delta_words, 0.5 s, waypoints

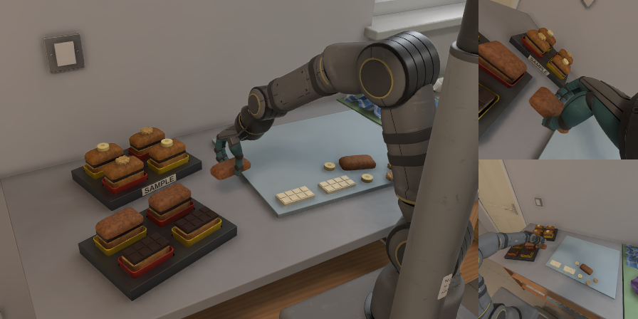R -17 579 956, 0 100 1, -61 -1 79, 38, tips 13 12 105, 18 63 106, 4 63 106. Base. Camera 693, 0 51 86, 100 -1 0

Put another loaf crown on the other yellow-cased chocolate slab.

R left 65 down 13 near 113 ccw 7 tipright 1 close 16t499506499i499495499m500497499 B500500500
